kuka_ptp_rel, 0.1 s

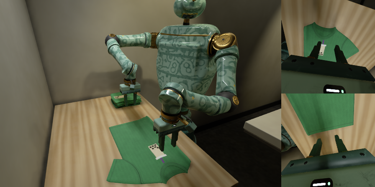R joints 97 24 -116 107 -117 77 -12, 407 -89 146, 1 0 -100, 96 -30 0, 44. L joints 44 25 -25 84 95 -144 -29, 519 281 145, 1 0 -100, 96 -29 1, 44. Torso joints 394. Base. Camera 898 546 560, -61 -68 -40, -74 67 0

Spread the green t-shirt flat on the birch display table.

R: PTP_REL {A1 -0.60, A2 -0.18, A3 -0.16, A4 -1.34, A5 0.08, A6 -0.47, A7 -0.84}
L: PTP_REL {A1 0.31, A2 -0.90, A3 0.23, A4 -1.85, A5 -2.37, A6 1.72, A7 -2.26}
L: GRIP(49.1)
